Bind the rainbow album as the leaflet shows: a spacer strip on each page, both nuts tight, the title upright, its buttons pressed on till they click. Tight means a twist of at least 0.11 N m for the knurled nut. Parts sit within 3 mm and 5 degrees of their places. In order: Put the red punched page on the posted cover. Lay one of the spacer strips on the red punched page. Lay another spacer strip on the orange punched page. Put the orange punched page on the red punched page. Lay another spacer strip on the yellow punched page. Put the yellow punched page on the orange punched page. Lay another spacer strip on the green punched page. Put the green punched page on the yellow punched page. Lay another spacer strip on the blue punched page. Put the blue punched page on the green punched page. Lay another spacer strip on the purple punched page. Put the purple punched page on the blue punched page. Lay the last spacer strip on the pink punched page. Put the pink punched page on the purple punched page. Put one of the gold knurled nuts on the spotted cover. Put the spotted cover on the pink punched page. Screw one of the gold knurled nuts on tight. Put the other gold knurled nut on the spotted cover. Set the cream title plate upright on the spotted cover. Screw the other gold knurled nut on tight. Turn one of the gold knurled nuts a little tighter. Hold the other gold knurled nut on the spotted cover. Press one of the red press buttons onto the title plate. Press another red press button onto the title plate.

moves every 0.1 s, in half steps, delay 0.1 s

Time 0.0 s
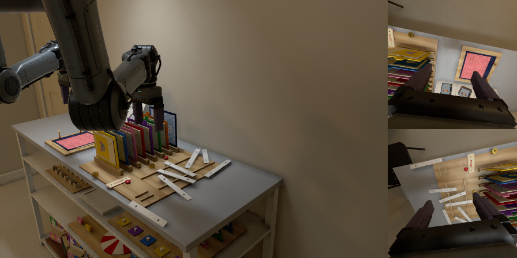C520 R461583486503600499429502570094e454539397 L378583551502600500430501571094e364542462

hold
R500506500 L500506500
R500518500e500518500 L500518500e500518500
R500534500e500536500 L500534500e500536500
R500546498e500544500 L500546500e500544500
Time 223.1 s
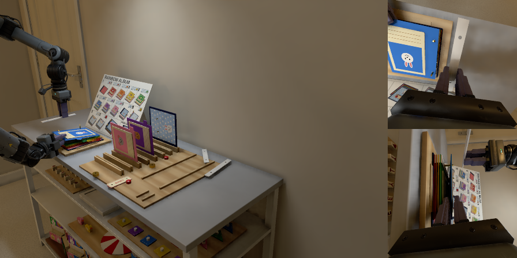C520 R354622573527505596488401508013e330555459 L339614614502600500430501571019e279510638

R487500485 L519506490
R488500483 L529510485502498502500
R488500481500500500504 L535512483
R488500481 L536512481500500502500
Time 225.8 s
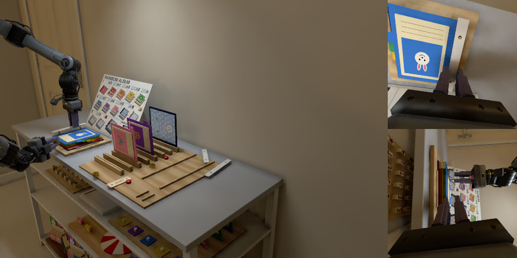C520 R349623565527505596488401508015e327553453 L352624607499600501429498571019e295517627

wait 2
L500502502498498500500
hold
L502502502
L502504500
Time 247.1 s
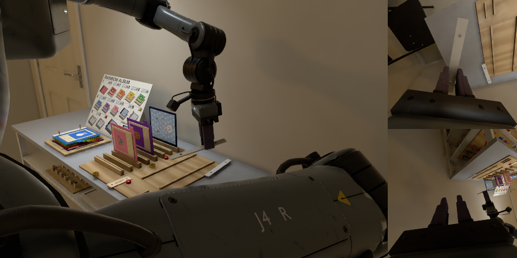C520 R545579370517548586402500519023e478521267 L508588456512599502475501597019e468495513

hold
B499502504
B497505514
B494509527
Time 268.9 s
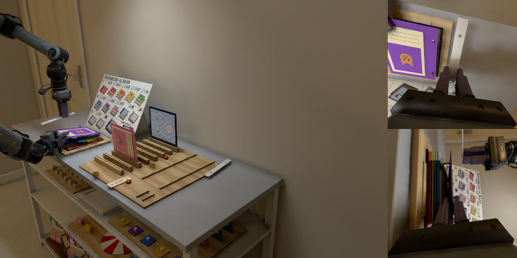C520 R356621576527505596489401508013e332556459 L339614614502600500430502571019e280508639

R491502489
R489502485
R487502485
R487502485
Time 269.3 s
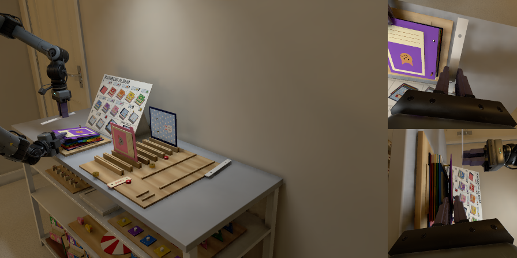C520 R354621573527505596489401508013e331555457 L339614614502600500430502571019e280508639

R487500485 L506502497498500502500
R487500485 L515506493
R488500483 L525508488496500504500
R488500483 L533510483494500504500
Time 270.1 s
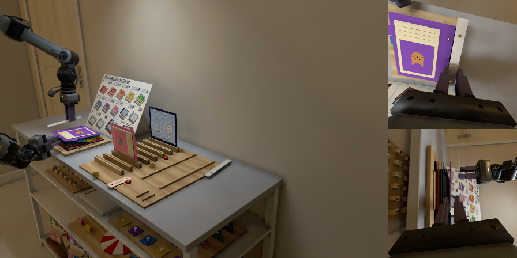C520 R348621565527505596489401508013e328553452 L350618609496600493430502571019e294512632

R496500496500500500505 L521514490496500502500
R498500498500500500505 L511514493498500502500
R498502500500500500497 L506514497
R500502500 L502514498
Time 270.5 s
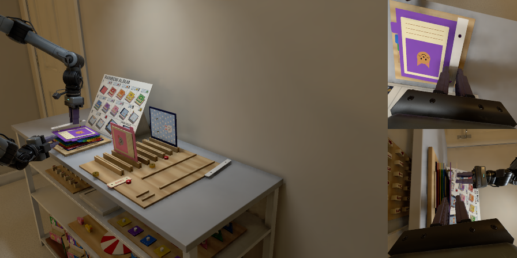C520 R348621565527505596489401508016e327553451 L353621607494599492430502571019e298514628

L502510500
L500506502
hold
hold
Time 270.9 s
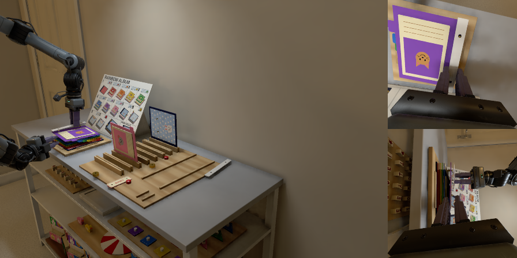C520 R348622565527505596489401508015e327553452 L353623607495600492430502571019e298515628

L500500500
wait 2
L495500508500494500500
L487500517500488500500
L482500524498486500500
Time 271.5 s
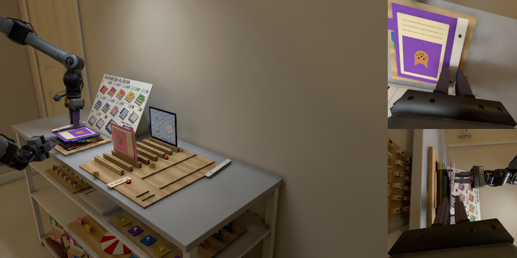C520 R348622565527505596489401508015e327553452 L352623609495600491426502568019e296515629

L482500524498486500500e479494516
L482500526500484500500e477492516
L482500526500484500500
L484502521500486500500
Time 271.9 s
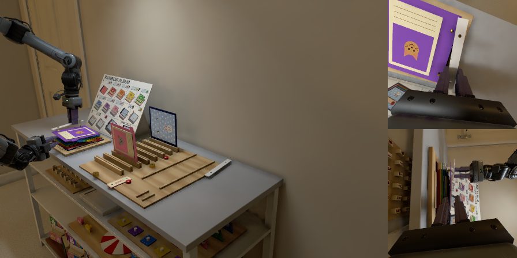C520 R348622565527505596489401508015e327553451 L348623615496599490419503558019e291514632

L487504517500490500500
L493508511
L496510504500498500500
L498510500
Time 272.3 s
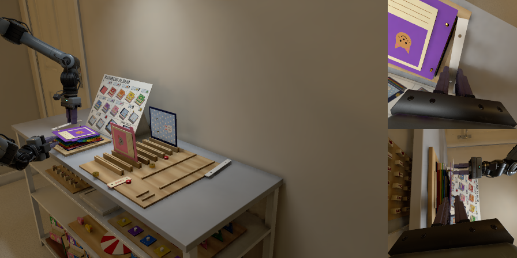C520 R348622565527505596489401508015e327553451 L346624617497599490416503554019e289515632

L500506500
hold
hold
hold
L502502500
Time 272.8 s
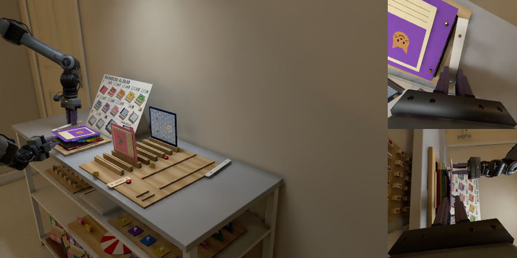C520 R348622565527505596489401508015e327553451 L346625617497599490416503554019e289515632

hold
L502500498
hold
L504498498
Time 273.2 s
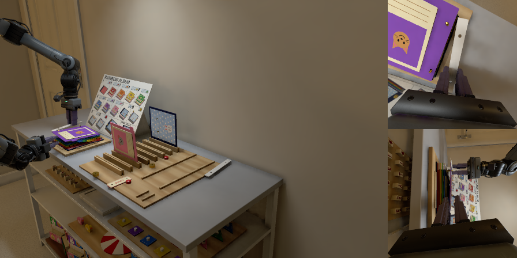C520 R348622565527505596489401508015e327553451 L346625617497599490416503554019e290515632

L504498498
L502500498
L500500498
L502500496
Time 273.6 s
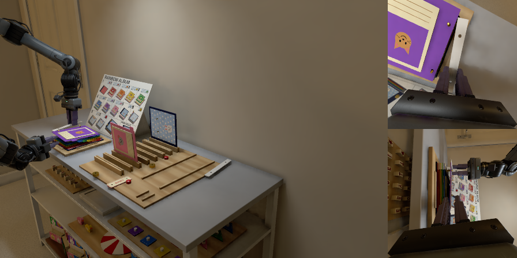C520 R348622565527505596489401508015e327553451 L347625616497599490416503554019e290515632

hold
hold
L502502500
hold
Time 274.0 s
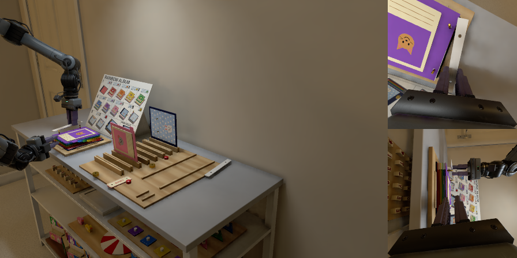C520 R348622565527505596489401508015e327553451 L347625616497599490416503554019e291515631

hold
hold
hold
L500492500
L500486498
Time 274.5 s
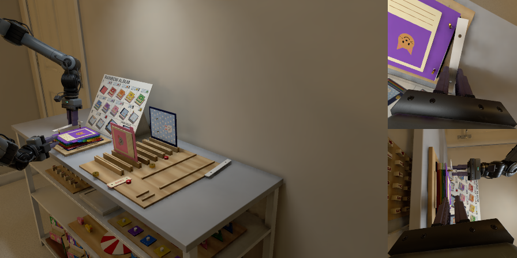C520 R348622565527505596489401508015e327553451 L347625616497599490416503554019e290515632

L503486494500504500500
L507488489500508500500
L513494483500512500500
L514498479500514500500
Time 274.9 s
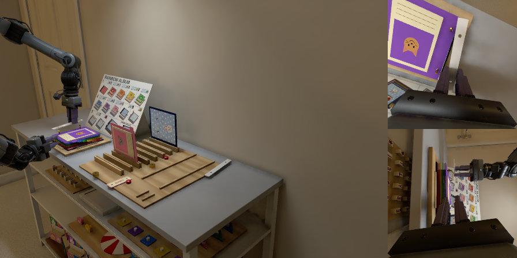C520 R348622565527505596489401508015e327553451 L349622614496599490419503559019e292514631

L514498477500516498500
L516498477500516498500
L514500479500514500500
L513502483500512500500
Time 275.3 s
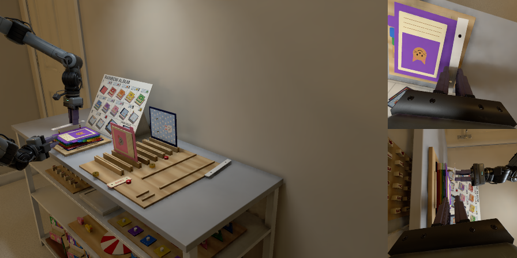C520 R348622565527505596489401508015e327553451 L352622609496599491427503568019e296514629

L507504489500508500500
L502504496
hold
hold
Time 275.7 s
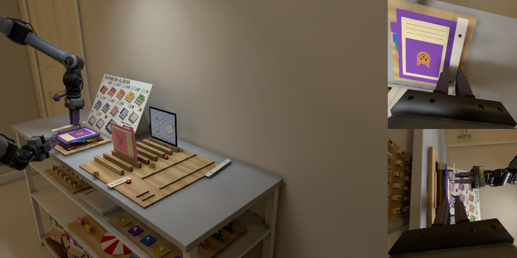C520 R348622565527505596489401508015e327553451 L353623607496599491429503571019e297515628

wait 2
L500502502
L500504502
L502506500
hold
L500504500
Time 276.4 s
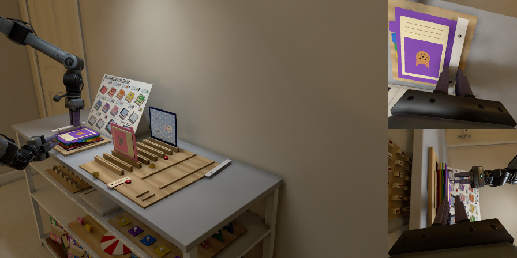C520 R348622565527505596489401508015e327553451 L353624607496599491429503571019e298515628

L500506500
L500506500
L500504500
L500504502
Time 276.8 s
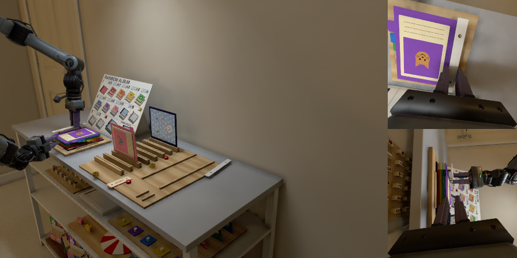C520 R348622565527505596489401508015e327553451 L353625607496599491429503571019e298516627

hold
L500500500
hold
hold
L500500500502500502500
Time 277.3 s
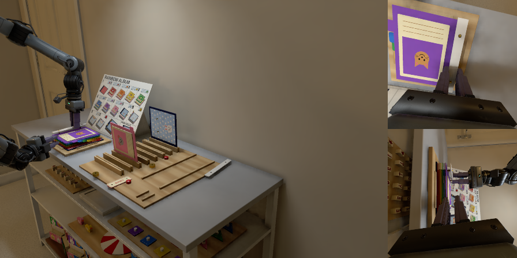C520 R348622565527505596489401508015e327553451 L353625607496599491429503571019e298516627

hold
L500500498
L498502500
L500504500e506496499
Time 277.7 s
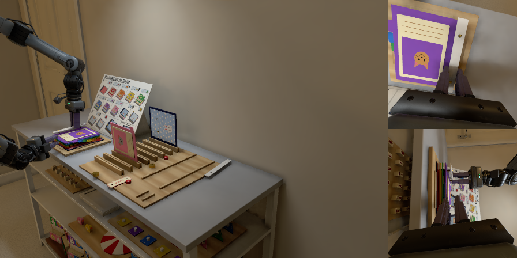C520 R348622565527505596489401508015e327553451 L353625607495600492429502571019e299516627

L500506500
L502508498
L500506498
L498504500
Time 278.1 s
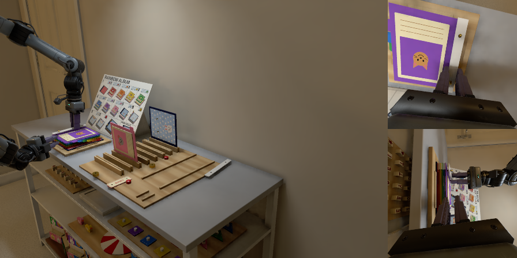C520 R348622565527505596489401508015e327553451 L353627607495600492429502571019e299516626

hold
L500502500
hold
hold
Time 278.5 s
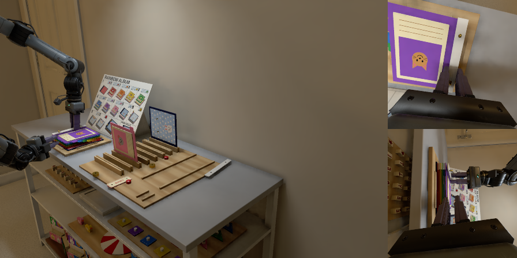C520 R348622565527505596489401508015e327553451 L353627607495600492429502571019e299516626

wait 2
R506484496499496494500 L500500500500502500515
R509470491497490486504 L500498500500502500509
R513462487494488480500 L500486500
R515458487494488478500 L500474502
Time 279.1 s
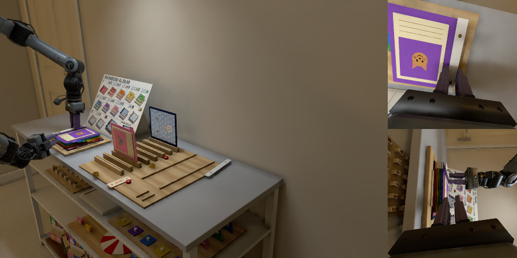C520 R349617564522505597481402510015e331552445 L353627607495600492430502571019e299516627

R515452487496486476500e544484450 L498464504
R517448485496484474500 L498460504500504500500
R521448484494484474500 L499460506500510500500
R519448484494484474500 L495466508500514502500
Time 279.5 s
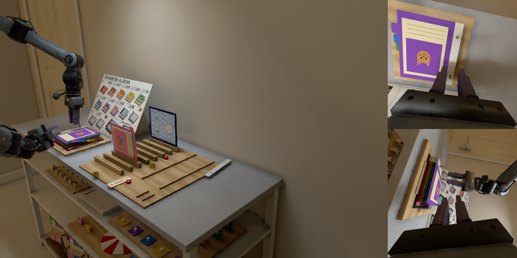C520 R353607560513506599462408510019e341547434 L353618608495600492432502573028e297511630

R521448486494484472500 L489472515500518502500
R525450488494484472505 L487478517500524502504
R529454489496482472500 L484482521500528502500
R533456491496482472500 L482486522500532500500
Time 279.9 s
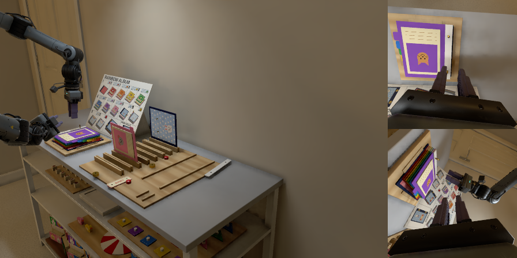C520 R357596557502510599443419509019e353542425 L350612612493600494444501583028e296507633

R540460499494484474500 L482486524500534500500
R542466502494484474503 L484486525500532502500e497474512
R549466504494484472500 L484486525502532502497
R552466502494484472500 L486486523502532502500
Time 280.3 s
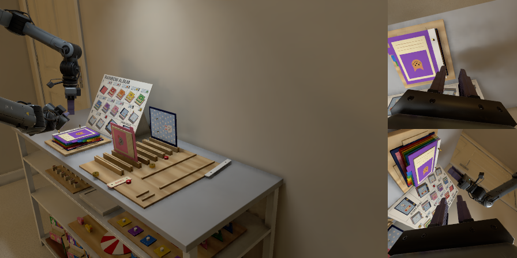C520 R366588556491515598426433504024e368537422 L347609617491599496467501594032e294502636

R552466502494484474500 L484490523500532502500
R549468504494484474500 L484490525500532500500
R549468504494484472500 L482488526500534502500
R550472502494484472500 L484486525500534502500
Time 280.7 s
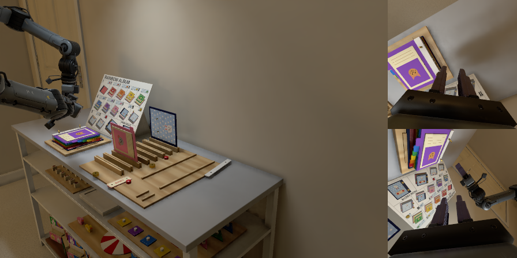C520 R378580557483523596414450497022e382530423 L343607623489599499492500600029e292498639

R554474499494482474500 L488486523500532500500
R552480502494484474504 L486486523502532500500
R550490502494484472500 L484488523502532502500
R550498502494484472500 L484488523500532502500e493476509
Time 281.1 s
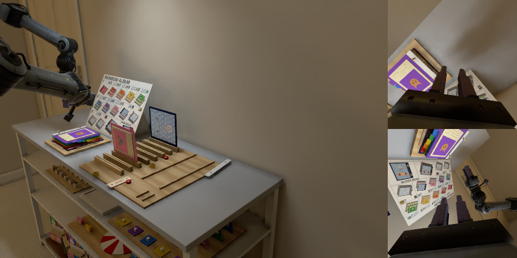C520 R389576557477532592406469487022e394524425 L340604629489599503518499598029e289494641

R551504504494484474500 L484486525500534502500
R551508504494484474497 L484486525500534502504
R547508504494484474500 L484488523500532500500
R542508502494486476507 L484486525500532500500
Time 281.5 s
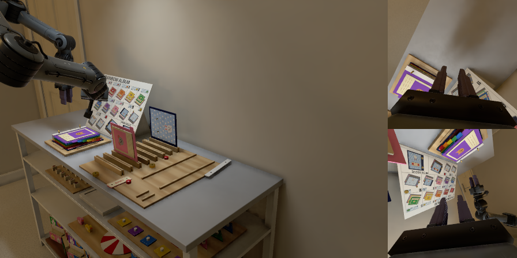C520 R401577557473541587404488476026e401521431 L337601634489599506543500590029e286489643

R534508503494490482500 L484486525502532502500
R526506504495492486500 L484486523502532502500
R518504500497494490500 L486486523500534500500
R510504501499496494500 L484486525500534500500
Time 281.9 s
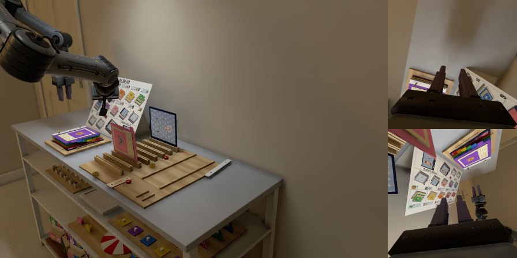C520 R408579558472548583405499469023e405520434 L334597640490599509564499577033e281485645

R504502500 L484486523500532502500
R502500500 L486488523500532502503
L486490525502532502500e484478505
L486488525502532500500
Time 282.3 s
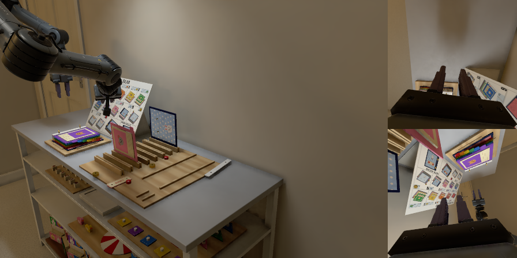C520 R409579558472548583405501468023e405520434 L330595645492599512582500558033e277481646

L486486523500532500500
L484488523500532502496
L484488523500534502495
L486486523500534500500
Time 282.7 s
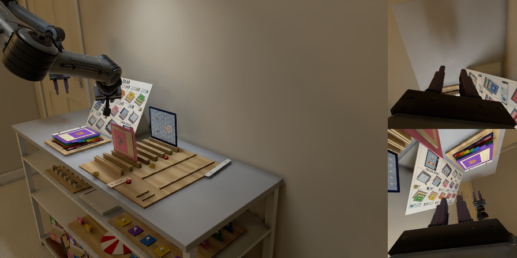C520 R409579558472548583405501468023e405520435 L327592650494599514594500535036e271478648

L484486523500532500506
L484486523502532502500e466498503
L486488523502532502500e466500503
L484488521500532500500
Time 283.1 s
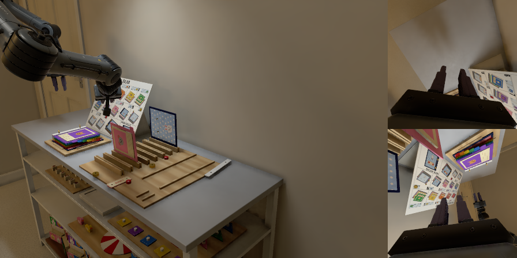C520 R409579558472548583405501468023e405520434 L324589656497599516599501510031e264476648

L486486521500530500500
L488490519500528502500
L491492517500524500500
L493494515500518500500e480502500
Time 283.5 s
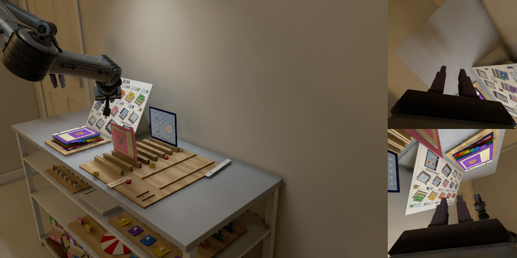C520 R409579558472548583405501468023e405520434 L321586660500599516599502487031e258474648

Re500504498 L495496510500512500500e484508499
L499496506500508500500e488506499
Le494504501
hold
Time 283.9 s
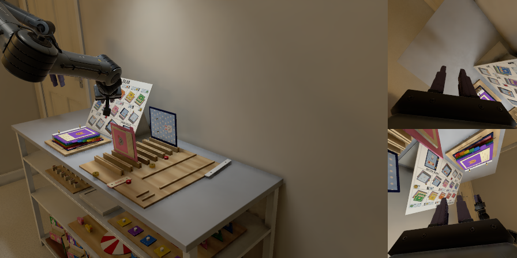C520 R409579558472548583405501468023e405520434 L321585662502599516598501478031e255475648

hold
hold
B500499500
B500496500
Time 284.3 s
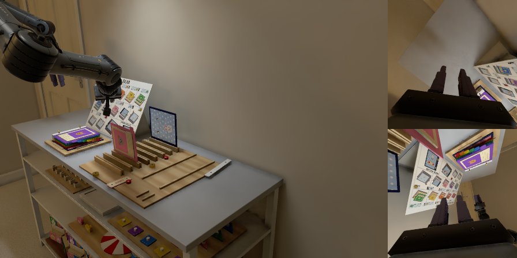C520 R409579558472548583405501468023e405520434 L321585662502599516598502479031e255475648

B499489500
B499481500
B499473500
B499466500
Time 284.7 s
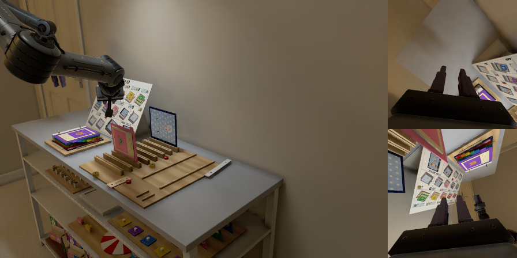C520 R414579552472548583405501468023e411520428 L326585656502599516598502479031e261475643

B498459500
B498453500
B498448500
B498443500
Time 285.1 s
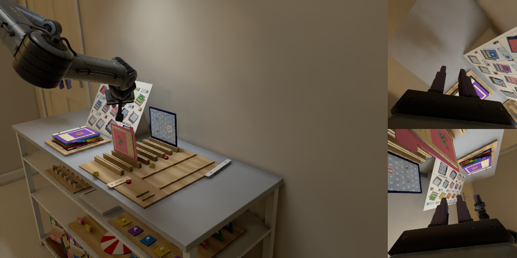C520 R428579537472548583405501468023e425520413 L340585641502599516598501479031e275475627

B498439500
B497436500
B497434500
B497432500
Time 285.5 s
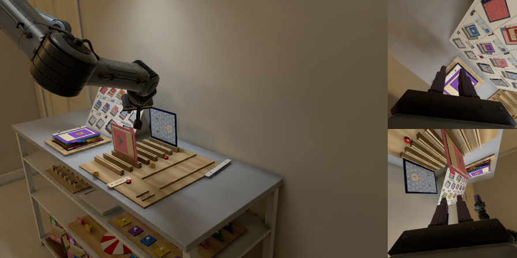C520 R445579519472548583405501468023e439520398 L357585623502599516598501479031e289475612

L500500500 B497431500
B497431500
B498433500
B498435500
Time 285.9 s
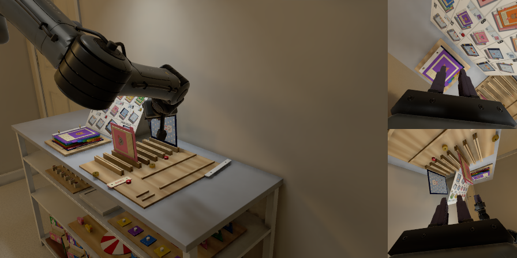C520 R469579493472548583405501468023e465520370 L380585597502599516598501479031e315475584

B497437500
B497441500
B498446500
B498451500
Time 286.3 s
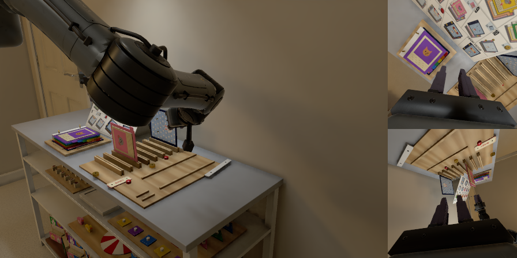C520 R487579473472548583405501468023e483520350 L399585577502599516598502479031e333475564

B498457500
B498463500
B499470500
B499477500
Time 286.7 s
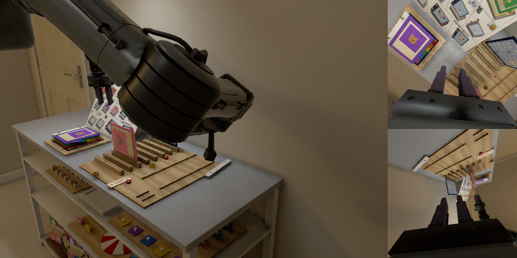C520 R498579462472548583405501468023e493520340 L409585566502599516598502479031e343475554

B499485500
B500492500
B501495495
B504488483
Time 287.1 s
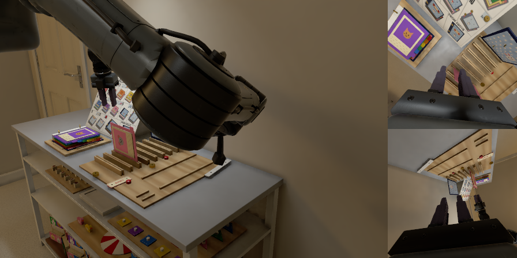C520 R502579457472548583405501468023e498520334 L414585562502599516598502478031e349475549

B508476468
B511465454
B512456443
B513451436
